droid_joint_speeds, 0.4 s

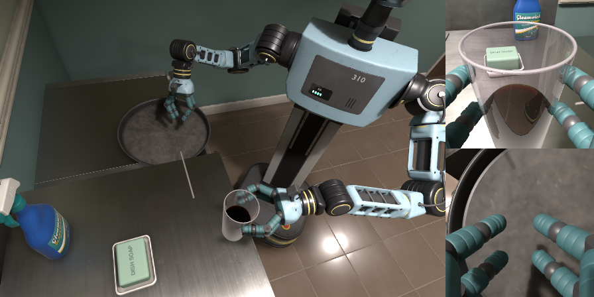R joints -36 28 61 131 -107 98 -116, 294 -453 103, 44 20 -88, 27 -96 -8, 22, tips 19 -19 131, 19 19 131, -19 19 131, -19 -19 131. L joints 49 26 -59 99 -133 26 -82, 570 -93 202, 55 -81 -21, -83 -56 0, 71, tips 19 42 131, 19 -45 131, -19 -41 131, -19 38 131. Torso joints 712. Camera 850 -74 785, -58 -21 -79, -45 89 10

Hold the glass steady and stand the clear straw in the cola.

[0.11, 0.68, -0.33, -0.43, 0.29, 0.05, 0.11, 0.80, 0.000, 0.000, 0.000, 0.000, 0.000, 0.000, 0.000, 0.000, 0.000, 0.000, 0.000, 0.000, -0.15, -0.12, -0.10, 0.34, -0.19, 0.14, 0.08, 0.50, 0.000, 0.000, 0.000, 0.000, 0.000, 0.000, 0.000, 0.000, 0.000, 0.000, 0.000, 0.000, 0.000]
